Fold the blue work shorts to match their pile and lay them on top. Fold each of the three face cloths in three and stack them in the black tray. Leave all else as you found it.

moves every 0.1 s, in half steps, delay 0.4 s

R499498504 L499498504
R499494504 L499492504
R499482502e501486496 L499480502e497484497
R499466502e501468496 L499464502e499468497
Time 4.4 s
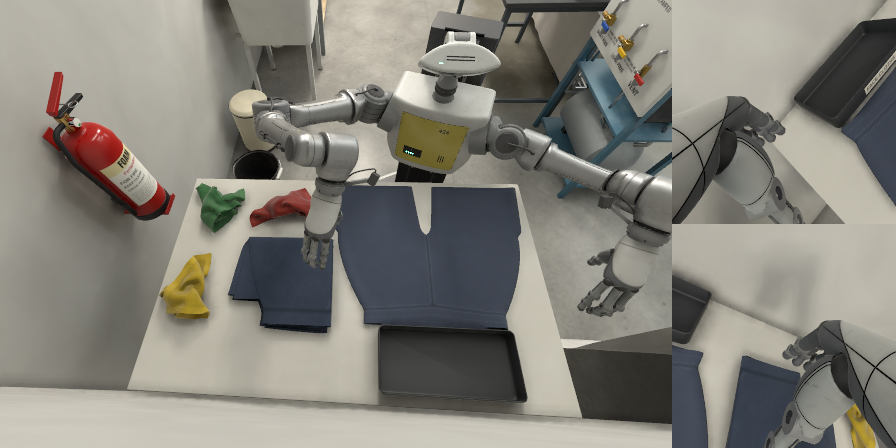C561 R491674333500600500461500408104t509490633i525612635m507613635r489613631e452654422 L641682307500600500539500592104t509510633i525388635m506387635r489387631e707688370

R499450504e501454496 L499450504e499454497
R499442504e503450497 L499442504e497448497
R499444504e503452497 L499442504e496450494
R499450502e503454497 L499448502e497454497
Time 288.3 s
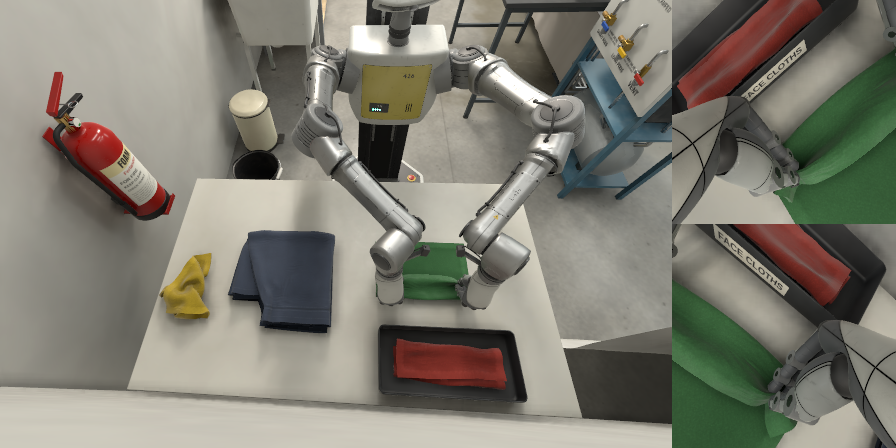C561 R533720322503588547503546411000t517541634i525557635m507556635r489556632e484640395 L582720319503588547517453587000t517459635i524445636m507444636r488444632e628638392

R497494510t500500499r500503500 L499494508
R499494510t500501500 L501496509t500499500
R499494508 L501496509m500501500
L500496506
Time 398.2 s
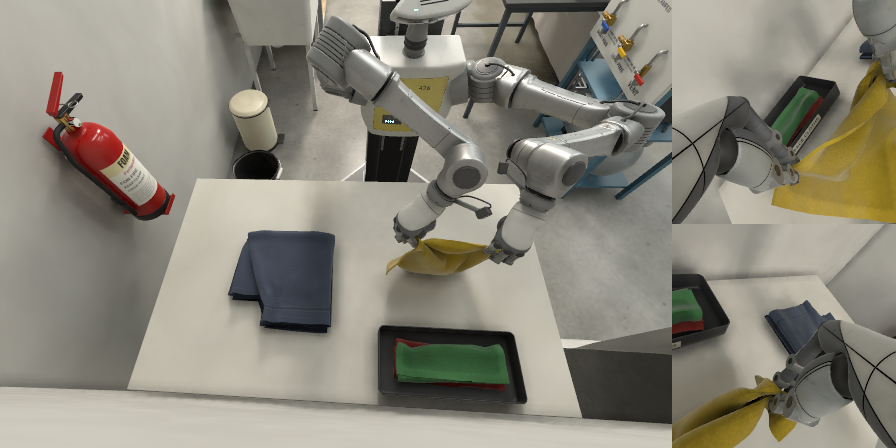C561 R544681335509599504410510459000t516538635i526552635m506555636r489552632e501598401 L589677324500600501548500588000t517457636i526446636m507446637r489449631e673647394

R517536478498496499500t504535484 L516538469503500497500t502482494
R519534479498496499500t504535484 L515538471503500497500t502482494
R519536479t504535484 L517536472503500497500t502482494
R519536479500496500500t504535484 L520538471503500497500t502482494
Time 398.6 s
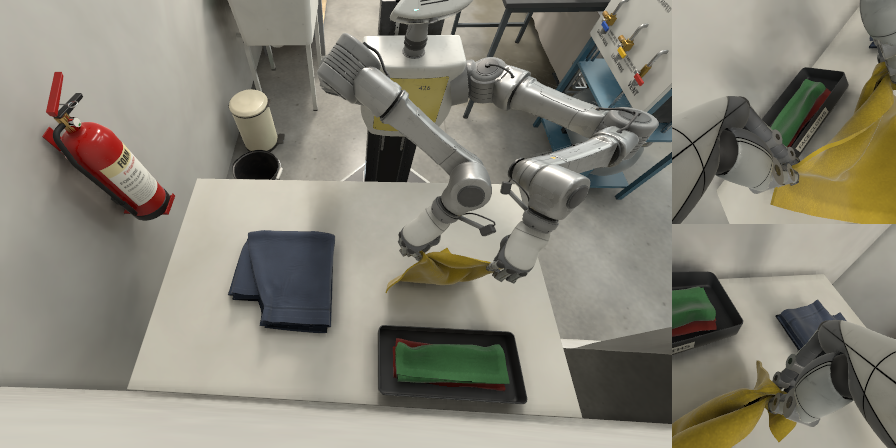C561 R547688329509599505410510458000t516538635i526552635m506555636r489552632e506604397 L592684316501600501548498588000t517457636i526446636m507446637r489449631e672650392

R521538480498494499500t504535484 L519538473503498497500t502482494
R524536478499494497500t504535484 L521538473503498497500t502482494
R525538481499494497500t504535484 L522538476505498497500t502482494
R525538481498492499500t504535484 L522538476505498497500t502482494
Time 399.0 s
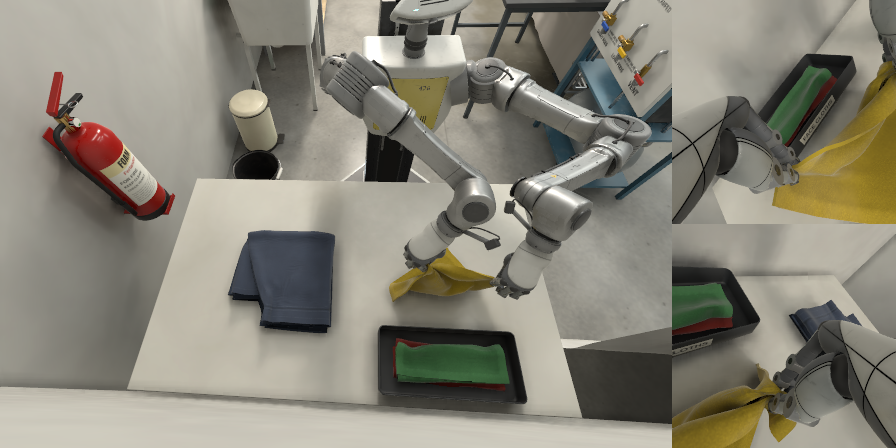C561 R552695324509599505411510456000t516538635i526552635m506555636r489552632e511612393 L596693310503600505548494588000t517457636i526446636m507446637r489449631e670654390

R523540480500490500500t504535484 L521540475505498497500t502482494e485512489
R521542481500490500500t504535484 L520538477505498497500t502482494e481512486
R518540483498490499500t504535484 L517534478506498496500t502480493m499507496
R516540484498488499500t504535484 L514532481506498496500t503478492i496511496m498508496
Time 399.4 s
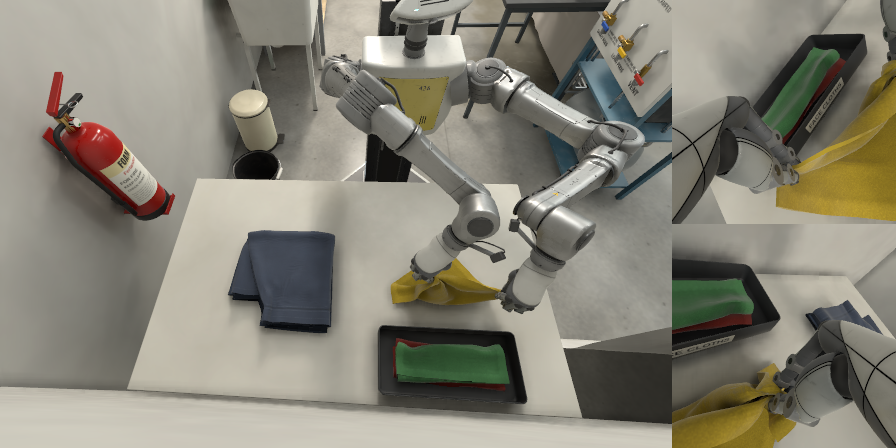C561 R557703319509599505413511452000t516538635i526552635m506555636r489552632e515619389 L601701304504600509547490588000t517457636i526446636m507446637r489449631e668658389

R511532487498490499500t504535484e518536491 L511526487503498497500t502480493i497510496m499507496
R507526490498492499500t504535484e514530494 L507522490503498497500t502482494i497509497
R504514495498494499500t504535484e510520495 L504512495t502482494
Rt504535484 Lt502482494
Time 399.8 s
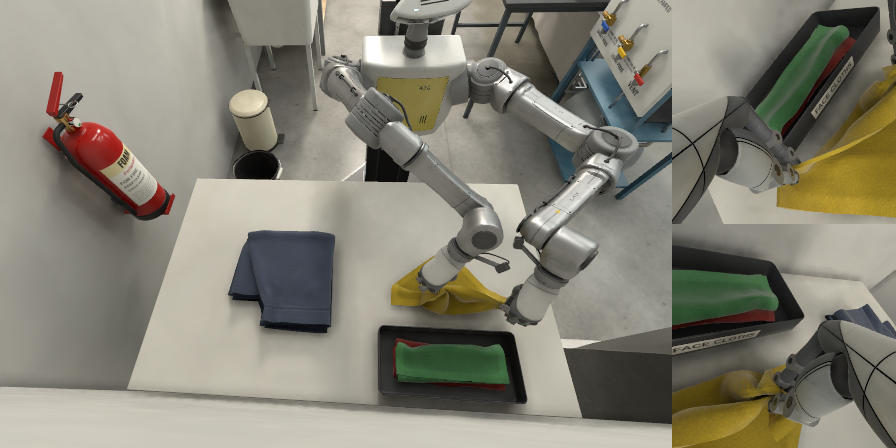C561 R562712315509599506417511446000t516538635i526552635m506555636r489552632e519627386 L605709299506599513545485588000t517457636i526446636m507446637r489449631e665660386

Rt504535484 Lt502482494
R499498504t504535484 L499498504t502482494
Rt504535484 Lt502482494
Rt504535484 Lt502482494
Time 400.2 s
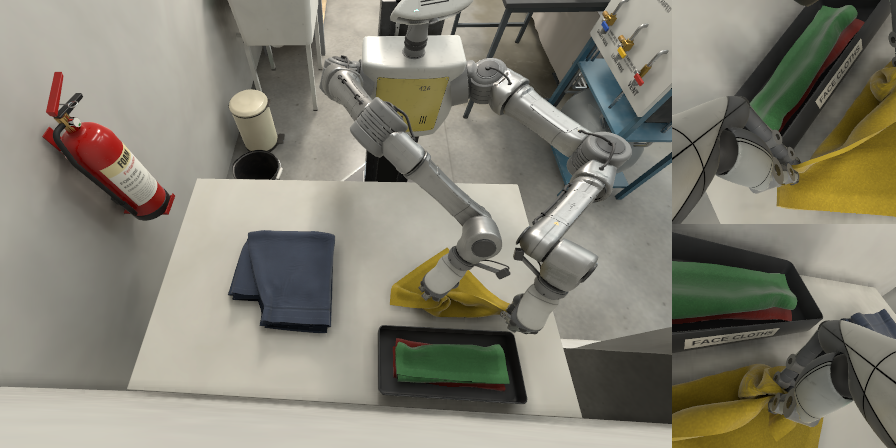C561 R563717312508599506420510441000t516538635i526553635m506555636r489552632e521630386 L607713297507599516544483588000t517457636i526446636m508446637r489449631e664662385

Rt504534485 Lt502482494
R500500500t503526489i496490495m500495496r500505500 L499500504t501489496i498503499m499501498r500495500
R503502497t500507497i499506500m501509499r500515501 L499504504t499504498i500490501m499489499r499484501
R503502497t498491499i500514500m501517500r500519500 L499504502t498515499i500482501m499484500r500480501
Rt498487500i500519499m500515499 Lt497517499i500481500m500481500r500488500
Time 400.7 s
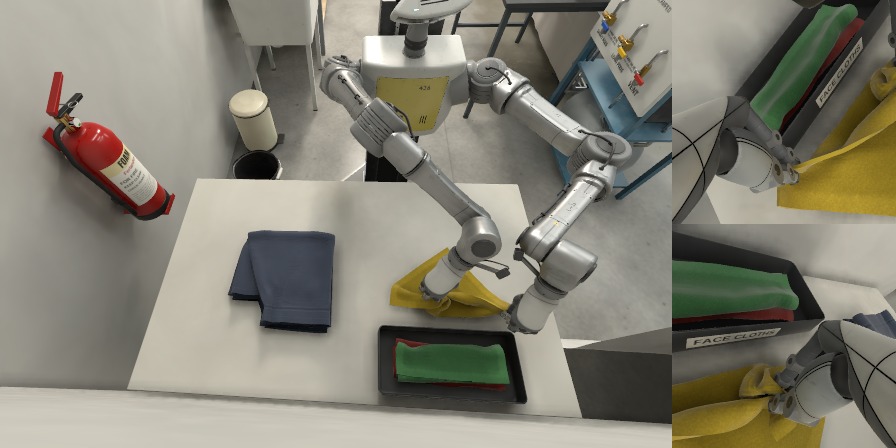C561 R563717313508599506420510441000t516538635i526553635m506555636r489552632e521630386 L607713297508599515544483588000t517457636i526446636m508446637r489449631e664662385

Rt498485500i499518499m500513499r500510499 Li499487499m500488500r500491499
Rt499494500i499509500m500506500 Lt499505500i499495499m500495499
Rt500499500i500501500m500502500 Li500500499
R497498501
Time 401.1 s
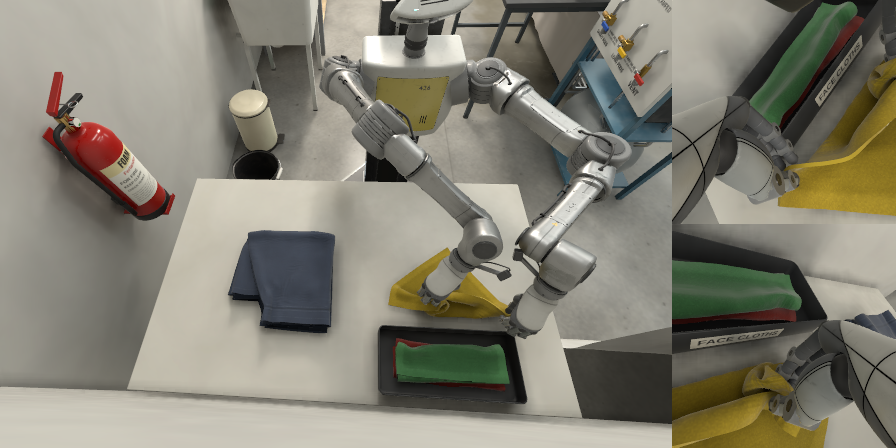C561 R564718312508599506420510441020t516532634i525567635m507570636r489570632e522632385 L607714297508599515544483588023t515469634i526430637m507430636r489430632e664662385

Rm500499500 Lr500499500
hold
hold
hold
hold
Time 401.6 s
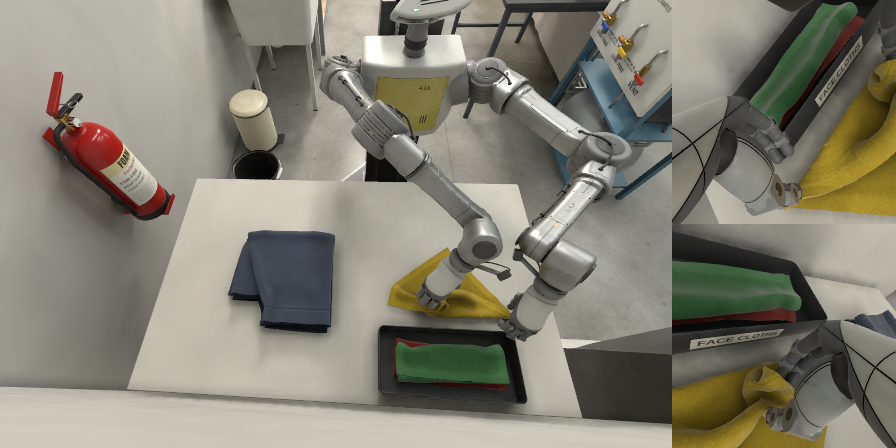C561 R564718312508599506420510441032t515526634i525575635m506575635r489575631e522632385 L607714297508599515544483588032t515474634i525426635m507426635r488425631e664662385

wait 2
R497490501 L499492502
R497480501 L499484504
R498470499 L499474504
R497464501 L498466506
R497458501 L498460506
R497456501500498500500 L498458508500498500500
R499454504500494500500 L498458508497494501500
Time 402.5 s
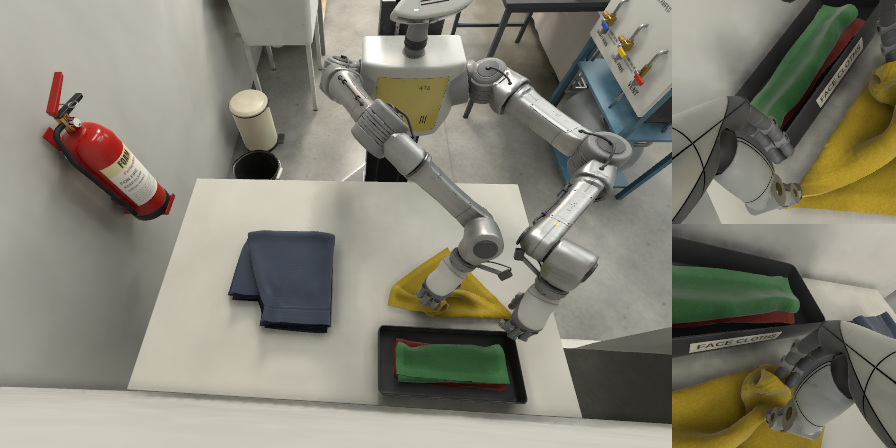C561 R564715311508599506420510441032t515526634i525575635m506575635r489575631e521630386 L607712297508599515544483588032t515474634i525426635m507425635r488425631e664661385

R496456505499490502500 L499458510496490501500
R496456505497486503500e498478508 L499460510493486502500
R496460505497486503500e497478510 L498464512493486502500
R496468505497486501500e496482507 L501472511495486503500
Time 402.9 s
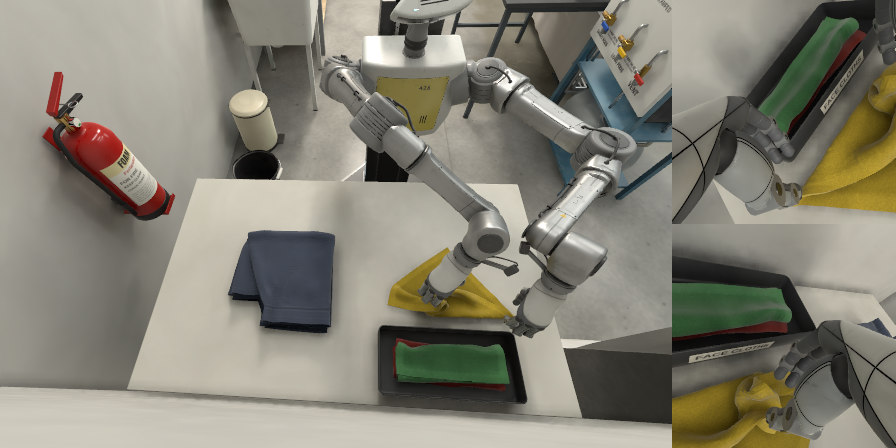C561 R564707311508599506421510439032t515526634i525575635m506575635r489575631e520626387 L607704298507599515543484589032t515474634i525426635m507425635r488425631e664658386

R495476503499488502500e495492503 L499478510495490503500
R497488503 L498488506497494501500
hold
hold
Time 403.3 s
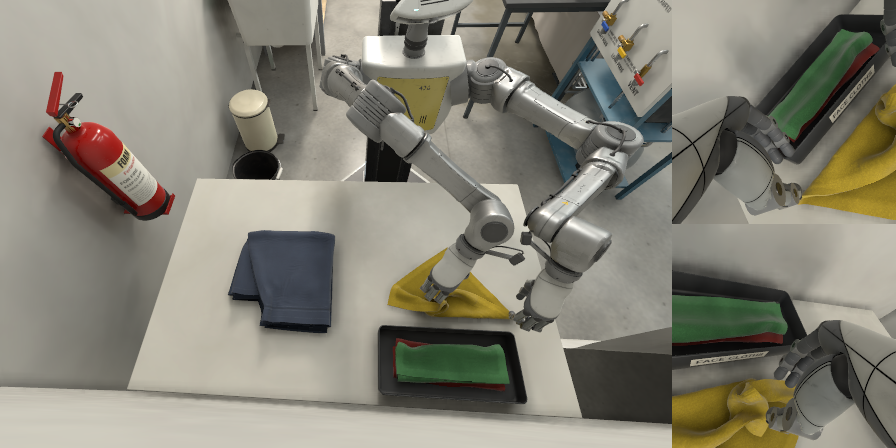C561 R563699312506600505427508432032t515526634i525575635m506575635r489575631e518620389 L607697300504599511534488593032t515474634i525426635m507425635r488425631e667655388

hold
R493496502498494499500t500502500i500499500m500498500r500499500 L495496509500496500500t500498500i500501500m500501500r500502500
R489496503498486499500t500503500m500499500 L491496516498492499500t501494499i499502500
R482498505497480501500t501512497i499494499m500497499r500499500 L484498522497488501500t500499500i500501500r500501500
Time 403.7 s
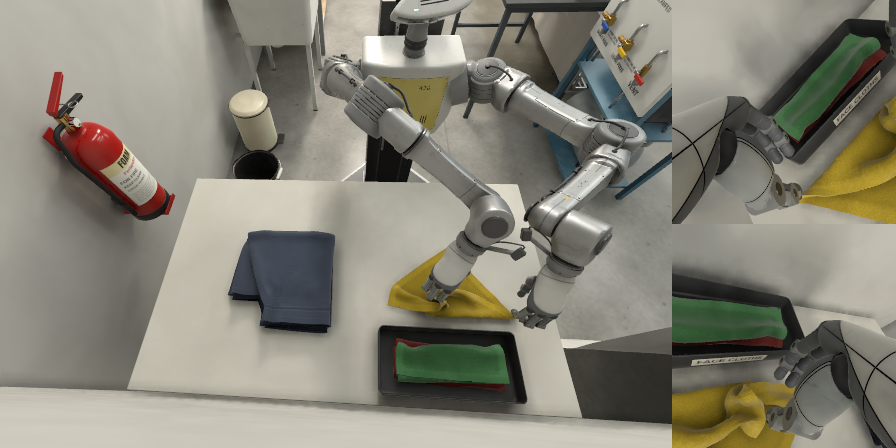C561 R563697312505600505429507430032t515526634i525575635m506575635r489575631e518619390 L607696300503599510532489594032t515474634i525426635m507425635r488425631e668655389

R479498506497474501500t500501500i500501500m500499500 L483498528497486501500m500501500
R478498503497470501500t499497500i500500501 L482500530497484501500t500502500e505498504
R478498503496466501500m500501501 L479500533498482499500e503496503
R478500503496466501500m500501500 L477500533498480499500e498496499
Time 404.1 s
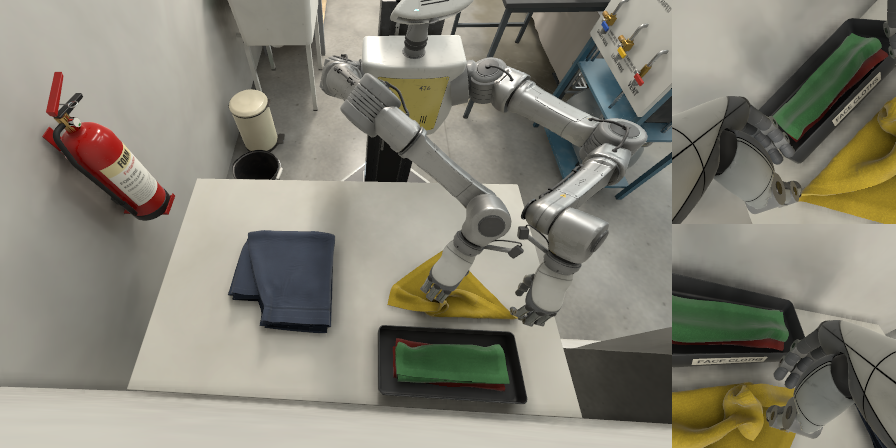C561 R562697312504600505435506424026t515531634i525573635m506573635r489574631e514617390 L606696302503600509527490596027t515470634i525427635m507426635r489426631e669654389

R475500505497466501500t500499501 L476502534498480499500
R476500503497466501500 L477502533497482501500
R478498503498468499500 L477502533496482501500
R480498504498468499500e458498501 L479502533496482499500
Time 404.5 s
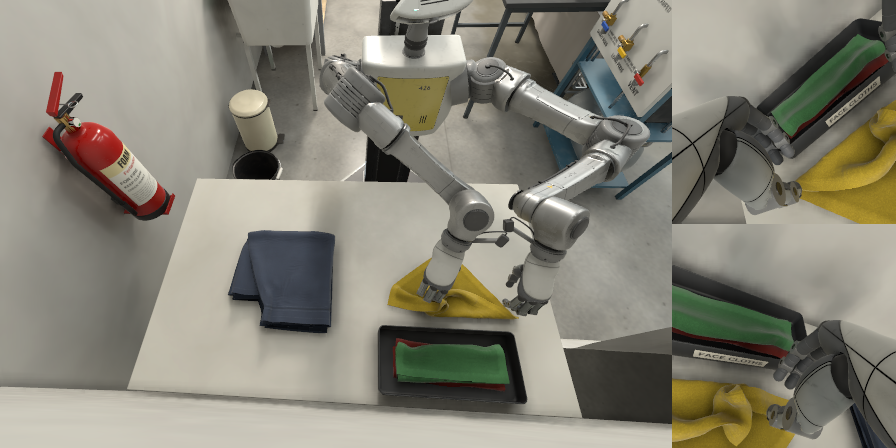C561 R558697312502600503454503411028t515528634i525573636m506573635r489574631e505614390 L602696308501600508515492599029t515472634i525427635m507427635r488426631e670654391

R480498504498468499500e460500502 L476504534498482499500
R480498502498468499500e458504499 L476504534498482499500
R479500502498468499500e456508499 L477504533498480499500
R480500502498468499500 L477504533498480499500
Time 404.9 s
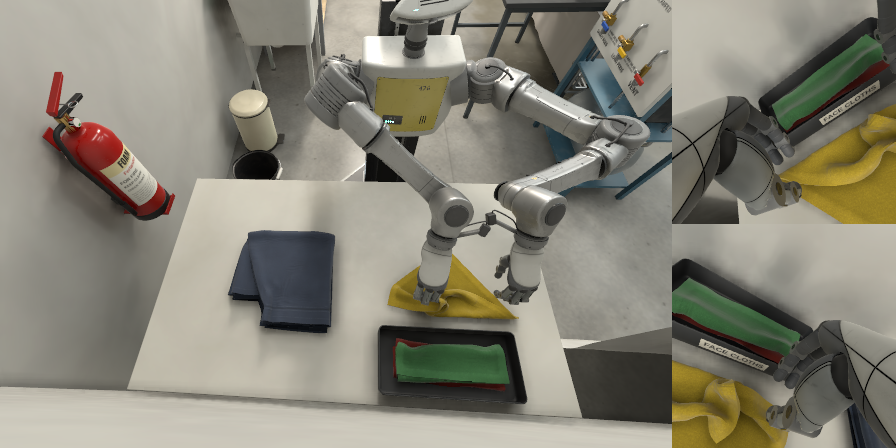C561 R553698312500600502476502403029t515528635i525573636m506573635r489574631e495612391 L597697314500600505501495600029t515472634i525427635m507427635r488426631e670654391

R482502503498468499500 L477506533498482499500
R482504503498470499500 L477508533498482499500
R483506501498470499500 L478510531498482499500
R483510501499468497500 L475512532498482499500
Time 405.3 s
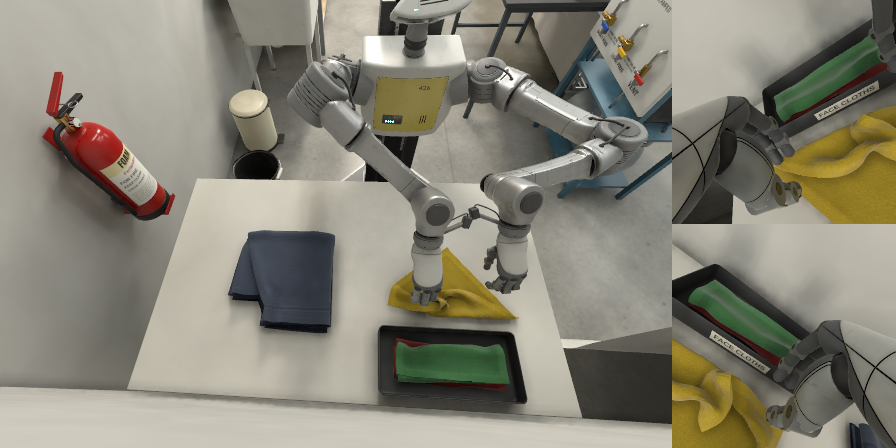C561 R550698312500600500498500400029t515528635i525573636m506573635r489574631e486612392 L593699321499600503487497599029t515472634i525427635m507427635r488426631e669654389

R483516501499468497500 L477514533499480497500
R484518499499468497500 L475518532499480497500
R484522499500466500500e480518496 L476520530498482499500
R484524499500466500500 L478522531498482499500
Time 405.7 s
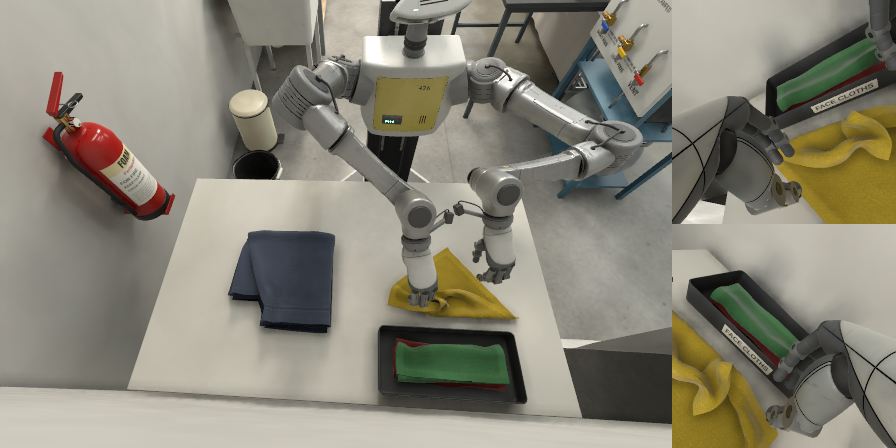C561 R547699312500600499521499402029t515528635i525573636m506573635r489574631e478615392 L589701327499600501475499597029t515472634i525427635m507427635r488426631e665656387

R487526500498466499500 L478522531498480499500
R488528498499468497500 L475524532499480497500e468498481
R486530498499468497500 L476526530499482497500e461478483
R486530498498468499500 L478524529499482497500e465476485
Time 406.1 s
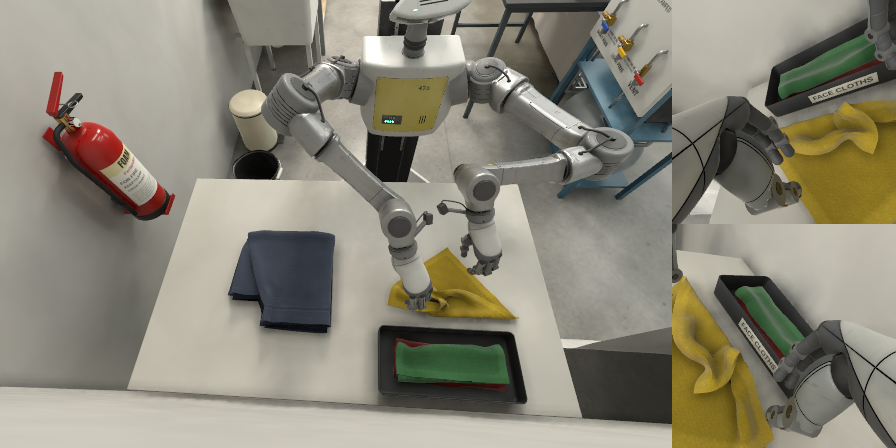C561 R543704311500600499543499410029t515528635i525573636m506573635r489574631e472618392 L584705333500600500462500592029t515472634i525427635m507427635r488426631e660658383

R489528501498470499500 L481522527498484499500e464478487
R494520500500476500500 L484518522500486500500e472482489
R495516503500482500500 L488514517500490500500e473486491
R497508501500490500500
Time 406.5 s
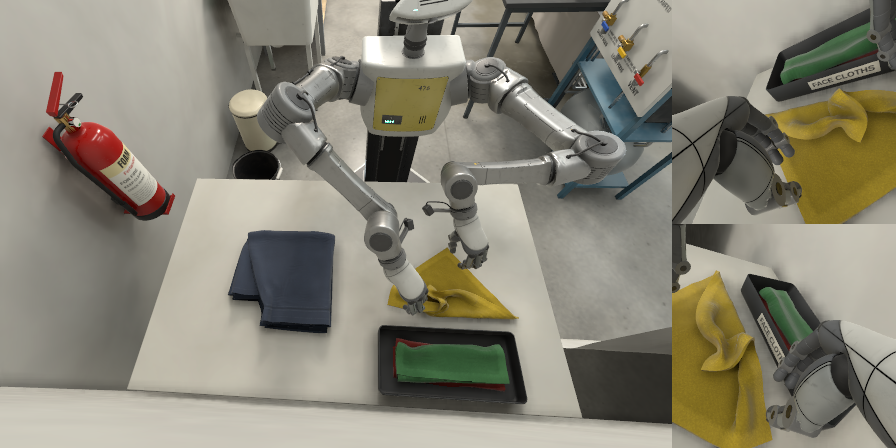C561 R541710310502600498563498422029t515528635i525573636m506573635r489574631e469623390 L579711338501600498450502586029t515472634i525427635m507427635r488426631e653656380

L498500506
hold
hold
L500498500
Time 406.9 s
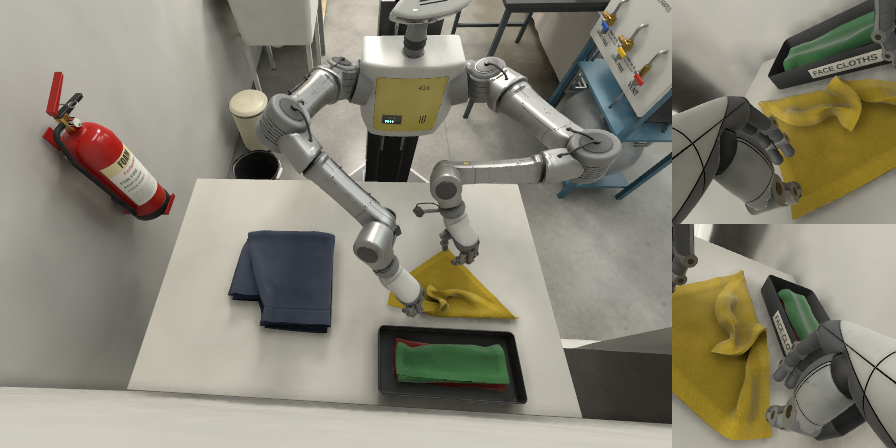C561 R540714310502600498573497431029t515528635i525573636m506573635r489574631e466629389 L577714342501600498443503582029t515472634i525427635m507427635r488426631e649652379

hold
hold
R501498503
hold
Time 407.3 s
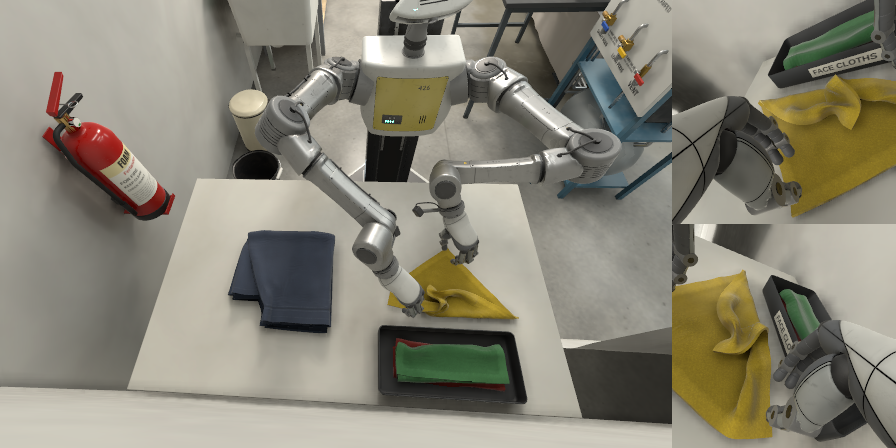C561 R540714310502600498573497432029t515528635i525573636m506573635r489574631e466629389 L577714342501600498443502582029t515472634i525427635m507427635r488426631e649652379

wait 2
R500502500500494500500 L499502504500502500500e498496499
R500504500500488500500 L499506504500504500500e496488501
R500508500500482500500 L497508501500508500500e499488502
R498510499500478500500 L497512503500510500500e499490502
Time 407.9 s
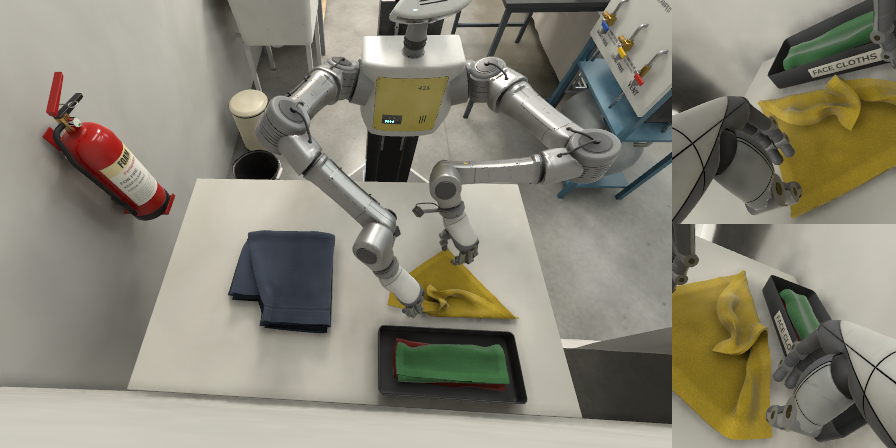C561 R540714310502600498573497432029t515528635i525573636m506573635r489574631e466629388 L577714342501600498443502582029t515472634i525427635m507427635r489426631e649652379

R499512497498476499500 L497514503500512500500
R498514499500474500500 L497516503500510500500
R500516500500476500500 L497518503500508500500
R500518500500478500500 L499518504500506500500
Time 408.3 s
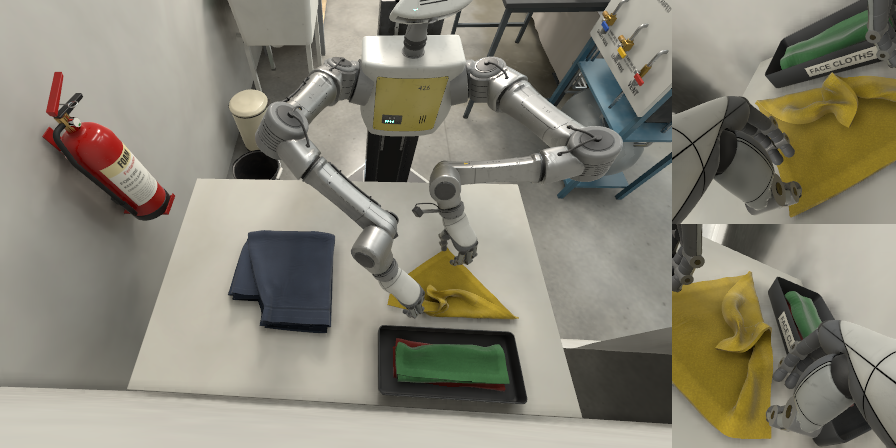C561 R540716309502600499579498439029t515528635i525573636m506573635r489574631e464636387 L577716342501600498447502584029t515472634i525427635m507427635r489426631e649650379

R500520500500482500500 L499518502
R499518502500484500500 L499518502500502500500
R499518502500486500500 L499518502
R501518503500488500500 L501516503
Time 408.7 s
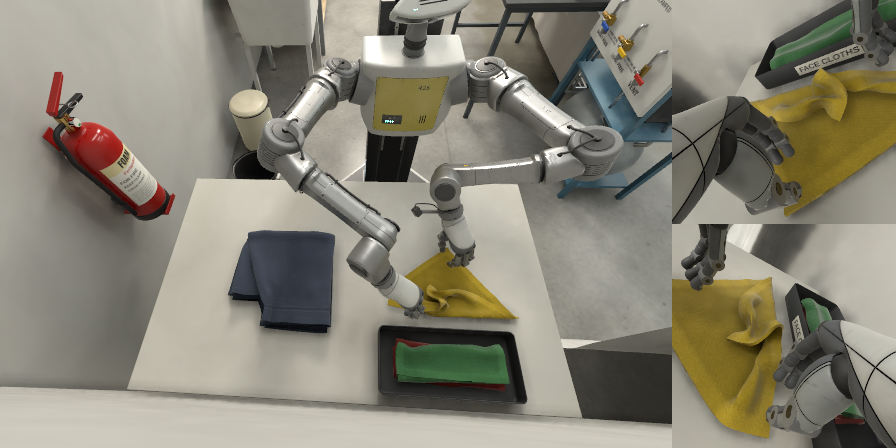C561 R540718309502600499587497452029t515528635i525573636m506573635r489574631e463643385 L576719342501600498452502588029t515472634i525427635m507427635r488426631e650651379

R499514502500492500500 L501512503
R499510502 L499508502
R499504502498498499500 L499504502
Ri500500499
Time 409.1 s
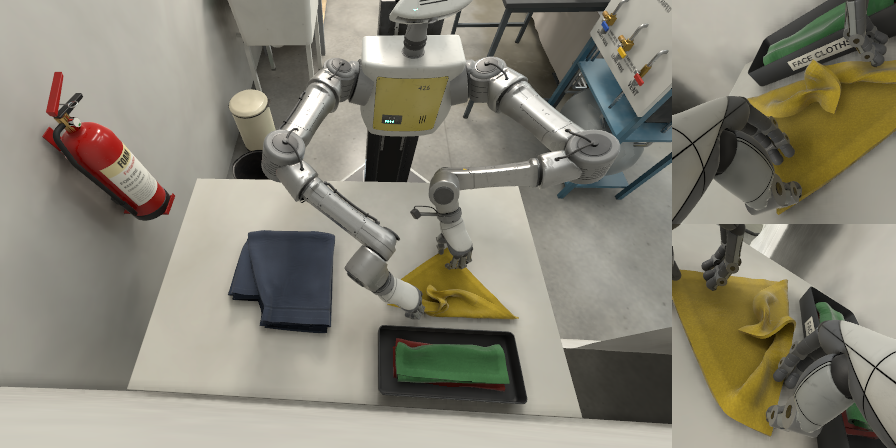C561 R540723308502600499593497464029t515528635i525573636m506573635r489574631e463652384 L576723342501600498454502589029t515472634i525427635m507427635r488426631e650654379

hold
R499502502t500500499
Lt500499500i500502500m500501500r500502500
L501500498t501496500i500505500m500505500r500505500
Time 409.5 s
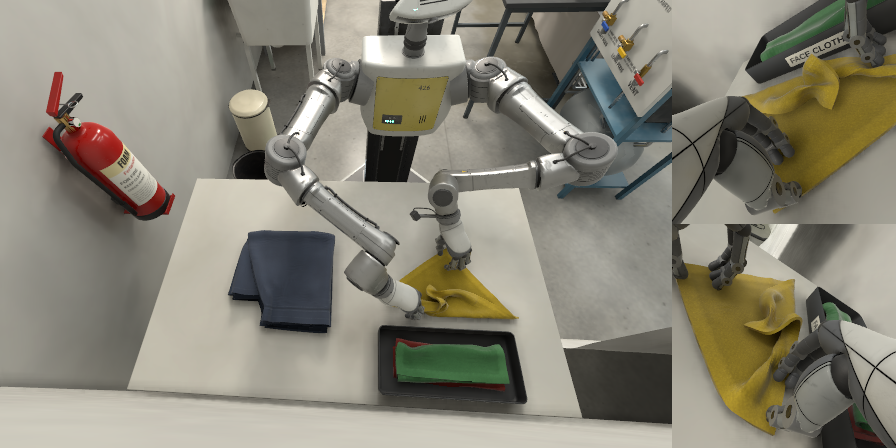C561 R540725308503600499594497467029t515528635i525573636m506573635r489574631e463654383 L576725342501600498454502589029t515472634i525427635m507427635r488426631e650655379

Rt500501500i500501500r500499500 L503502497r500505500
Rt500507499i500497500m500498500r500496500 L503502497t501496500i500505500m500505500r500505500
Rt501514497i499493499m500496499r500495500 L503502497t501497500i500505500m500505500r500505500
Rt501518495i499491497m500495498 L503502497t500497500i500505500m500505500r500505500
Rt500510498i499494499m500496499r500497500 L503502497t501497500i500505500m500505500r500505500
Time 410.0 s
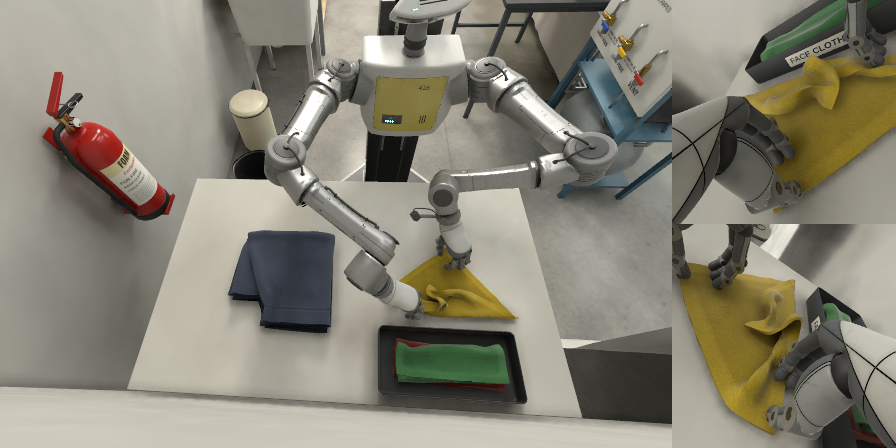C561 R540725308503600499594497467029t515528634i525573635m506573635r489574631e463654383 L576725342501600498454502589022t515469634i525431635m507431635r489430631e650656379

Rt499500500i500499500m500499500r500497500 L503502497t501496500i500505500m500505500r500505500
Rt498494502i500502501m500500501 L504502495i500505500m500505500r500505500
Rt498494502r500497500 L504502495t501496500i500506500m500505500r500505500
Rt498495502i501502501 L503502497t501496500i500506500m500505500r500505500
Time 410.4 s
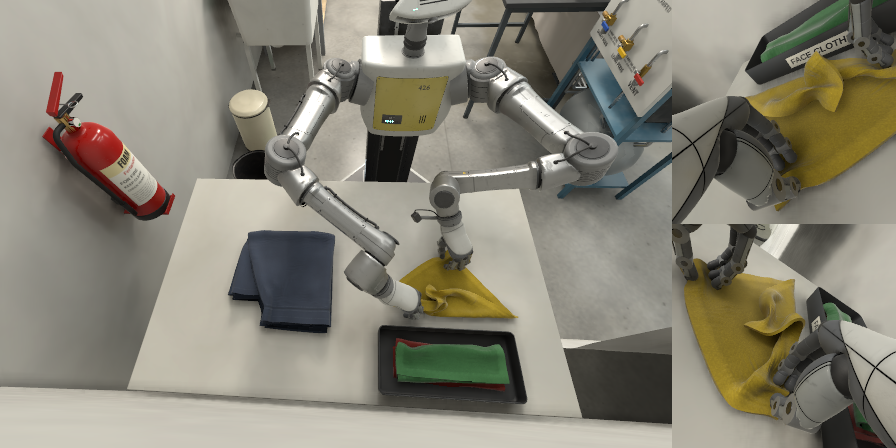C561 R540725308503600499594497467006t518544630i524565633m506568634r489569631e463654383 L577725340501600498454502589013t516466634i525436636m507437635r489437631e650656379

Rt499496501i501502501 Lt501496500i500506499m500505500r500506500
Rt499497501 Lt501495500i500506499m500505500r500506500
Rt499497501 L499502502t500498500i499504499m500503500
Rm500500501 Lt501488497i498506498m499504498
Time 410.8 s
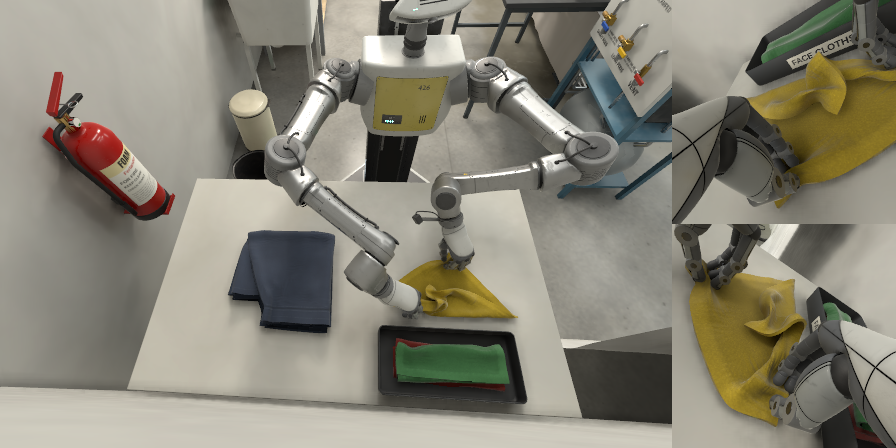C561 R540725308503600499594497467013t517538633i524567634m506568634r489565631e463654383 L578725339501600498453502588004t516463634i525443636m507443635r489443632e651656379

Lt502479493i496511496m499506497
Rr500499500 Lt503472490i496515494m499508496
Ri500501501 Lt503473490
Lt503473490m500508496
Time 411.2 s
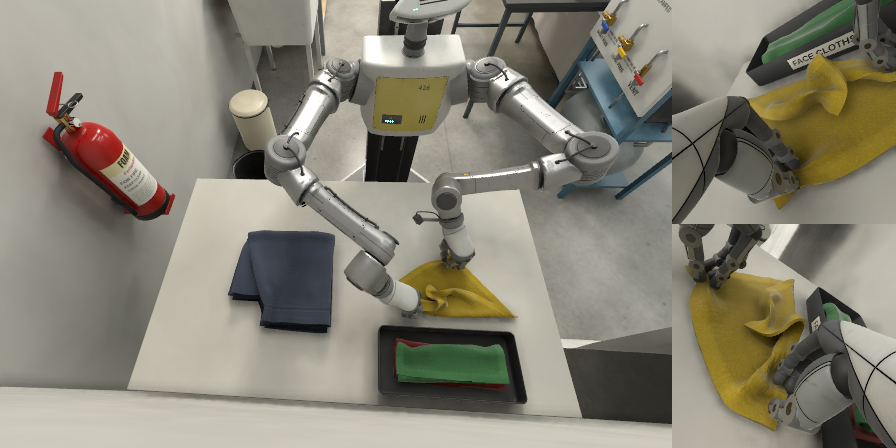C561 R540725308503600499594497467017t516535634i525567635m506568635r489565631e463654383 L578725339501600498453502588002t516463635i525446636m506445636r489449632e651655379

Lt503473490m500509496
Rr500499500e510500495 Lt503473490
R497500501500504500500 Lt503473489
R496500501500510500500 Lt503472489
R492500499500516500500 Lt503472489
R490500499500520500500 Lt503472489
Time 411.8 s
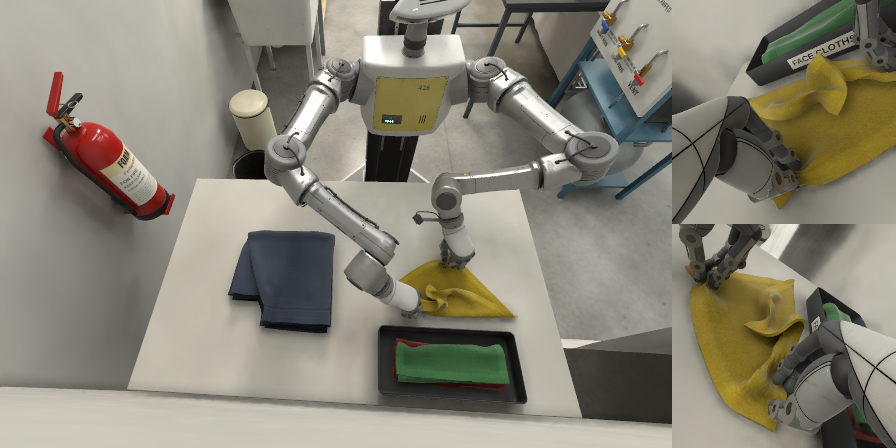C561 R540725308503600499594497467017t516535634i525568635m506568635r489564631e464653383 L578725339501600498453502588000t516462635i527447635m507445636r489449632e651656379

R489500501500522500500 Lt503472489
R489500501500522500500 Lt503472489
R489500503500522500500 Lt503472489
R489500503499522502500 Lt503472489
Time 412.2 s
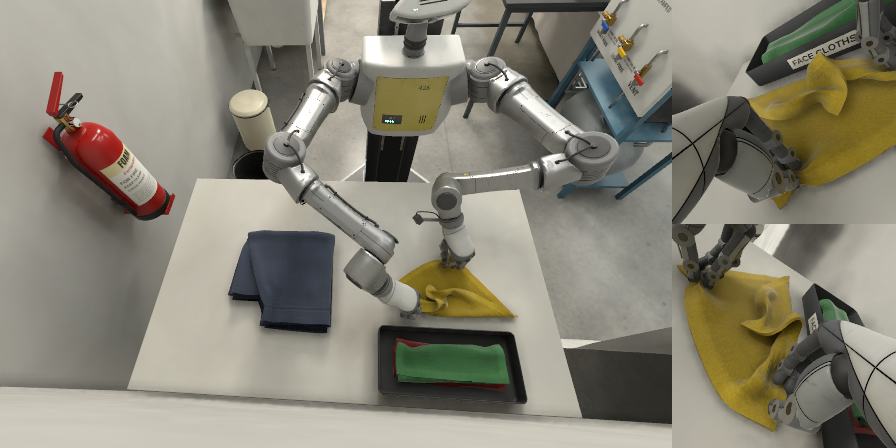C561 R539725308503600499591497459017t516535634i525568635m506568635r489563631e463650384 L578725339501600498453502588000t516462635i527447635m507445636r489449632e651656379

R488500505499522502500e513460504 Lt503472489
R490500505500524500500 Lt503472489e496498499
R491500503500524500500 Lt503472489
R491500503500524500500m500499500e522462503 Lt503472489
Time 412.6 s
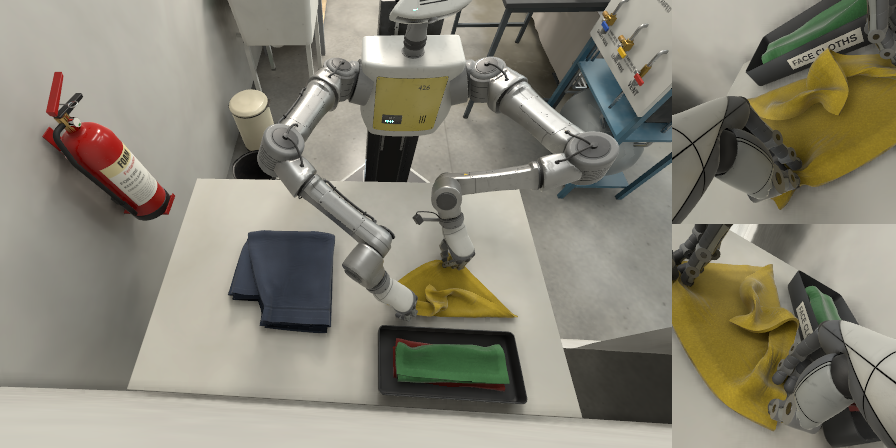C561 R537725308503600499584497445017t516535634i525568635m506568635r489563631e462644386 L578725339501600498453502588000t516462635i527447635m507445636r489449632e651656379

R487502506499526502500e511474504 Lt503472489
R487500508500526500500e492496504 Lt503472489
R489500509498524499500 Lt503472489
R490500505498520499500 Lt503472489
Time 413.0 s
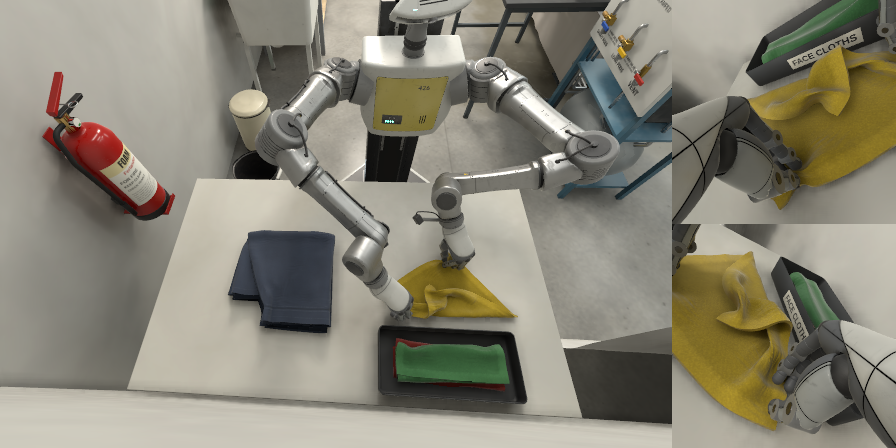C561 R534725308502600499574497432017t516535634i525568635m506568635r489563631e466634387 L578725339501600498453502588000t516462635i527447635m507445636r489449632e651655379

R494496504 Lt503472489
R499494504 Lt503472489
R503488503 Lt503472489
R504484506500498500500 Lt503472489
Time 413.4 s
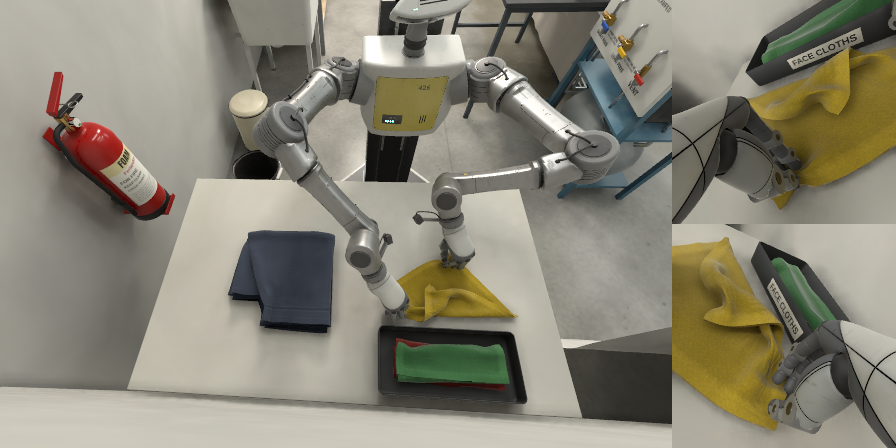C561 R532725309502600498561497421017t516535634i525568635m506568635r489563631e462634388 L578725339501600498453502588000t516462635i527447635m507445636r489449632e651655379

R508480509500494500500t500498501m500501500r500505500 Lt503472489
R508480513500490500500t499495500i500504500m500505500r500510500 Lt503472489
R510482514500490500500t499495500i500505500m500506500r500510500 Lt503472489
R507488511500494500500m500504500 Lt503472489
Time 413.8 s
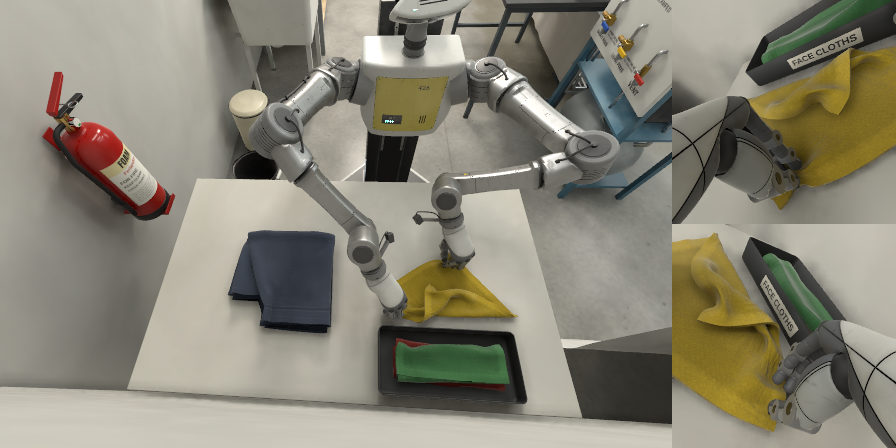C561 R532724309502600498558497419017t516534634i525568635m506567635r489563631e462633389 L578725339501600498453502588000t516462635i527447635m507445636r489449632e651655379

Lt503472489
Rt500499500 Lt503472489
Lt503472489
Lt503472489
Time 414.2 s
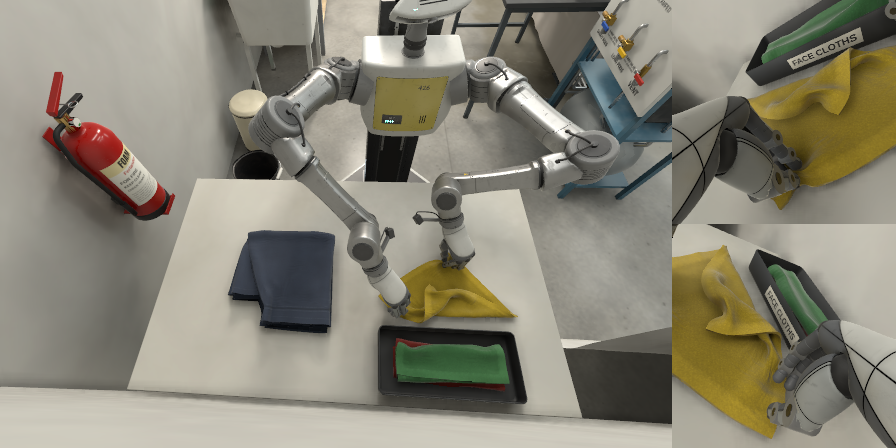C561 R533720311502600498563497422027t515529634i525572635m507573635r489573631e463629390 L578725339501600498453502588000t516462635i527447635m507445636r489449632e651655379

R501500504 Lt503472489
R503504509e505502497 Lt503472489
R505508516 Lt503472489
R508510520500502500500 Lt503472489
R507512519 Lt503472489
R504514514500502500500 Lt503472489
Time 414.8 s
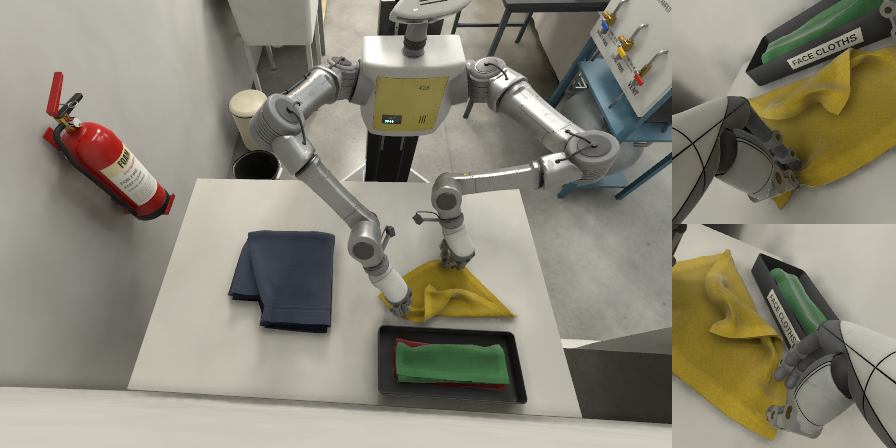C561 R534720312502600498563497423029t515528634i525573635m507573635r489574631e463629390 L578725339501600498453502588000t516462635i527447635m507445636r489449632e651655379

R501514509 Lt503472489
R500512506 Lt503472489
R499510504 Lt503472489
R499508504 Lt503472489
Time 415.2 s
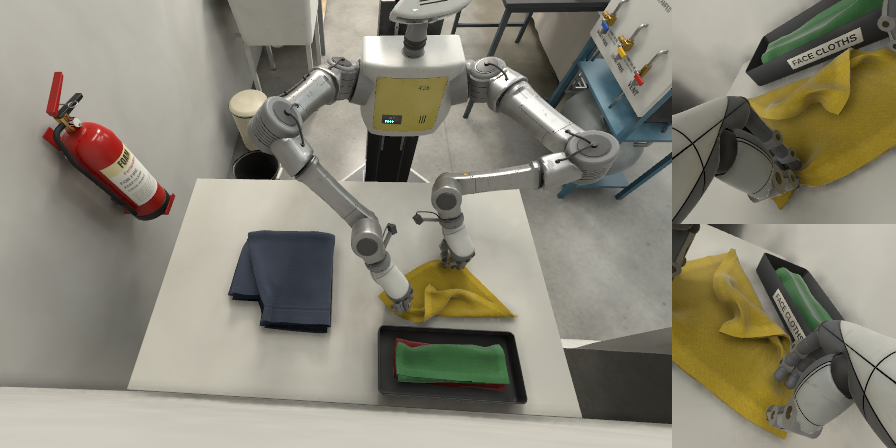C561 R535722315502600498563497422029t515528634i525573635m507573635r489574631e461632390 L578725339501600498453502588000t516462635i527447635m507445636r489449632e651655379

R501504503 Lt503472489
R501502503 Lt503472489
Lt503472489
R499502502 Lt503472489
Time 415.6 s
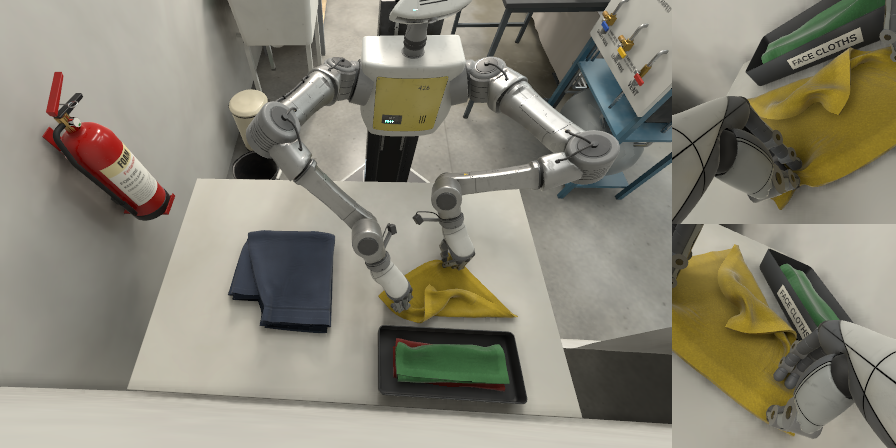C561 R535725316502600498562497422029t515528634i525573635m507573635r489574631e460634389 L578725339501600498453502588000t516462635i527447635m507445636r489449632e651655379

Lt503472489
Rt500502500i500497500m500497500r500498500 Lt503472489
R502502501t501504500i500495500m500495500r500495500 Lt503472489
R503504497i500495500m500495500 Lt503472489
R505504497t501504500i500494500m500495500r500495500 Lt503472489
R503502497t501503500i500495500m500495500r500495500 Lt503472489
R503504497t501503500i500494500m500495500r500495500 Lt503472489
R504504495t501504500i500494500m500495500r500495500 Lt503472489
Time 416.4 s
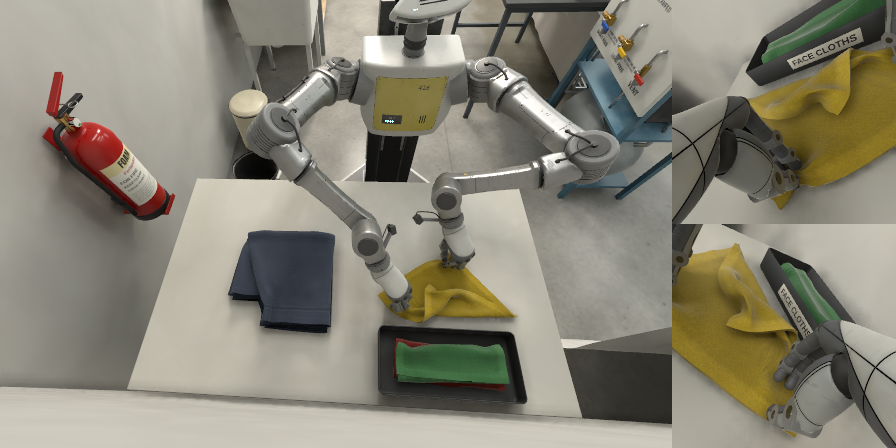C561 R536725316502600498562497422023t515531634i525570636m506569635r489571631e460634389 L578725339501600498453502588000t516462635i527447635m507445636r489449632e651655379

R505504497i500494499m500495500r500495500 Lt503472489
R505504497t501504500i500494499m500495500r500495500 Lt503472489
R503504497t501504500i500494500m500495500r500495500 Lt503472489
R503502497t501504500m500496500r500495500 Lt503472489
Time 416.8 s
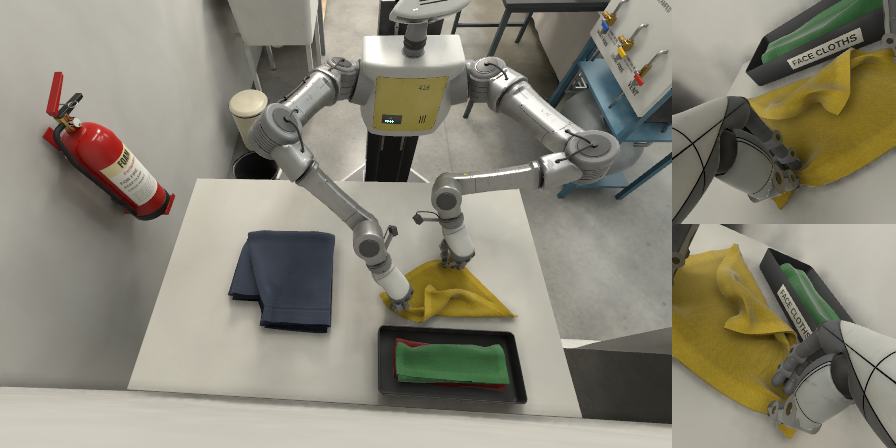C561 R536725314502600498562497422013t516534634i525563636m506563635r489564631e461634388 L578725339501600498453502588000t516462635i527447635m507445636r489449632e651655379

Rt501505500i500494499m500495500r500495500 Lt503472489
Rt501506500m500495500r500495500 Lt503472489
R499504502t501505499i499497499m500499500r500496500 Lt503472489
Rt502515495i497492497m500496498 Lt503472489
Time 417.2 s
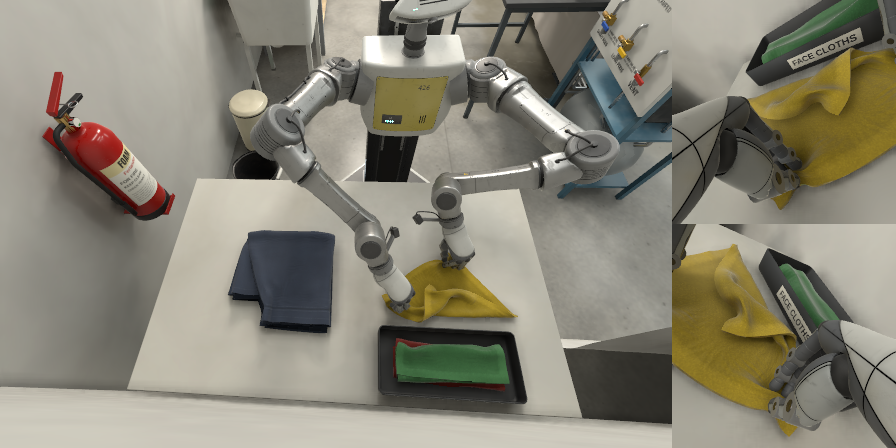C561 R537725313502600498562497422004t516537634i525557636m506557635r489558631e463634388 L578725339501600498453502588000t516462635i527447635m507445636r489449632e651655379

Rt503524491i496487494m499493496 Lt503472489
Rt503527490i496484494m499492496 Lt503472489
Rt503527490 Lt503472489
Rt503527490 Lt503472489
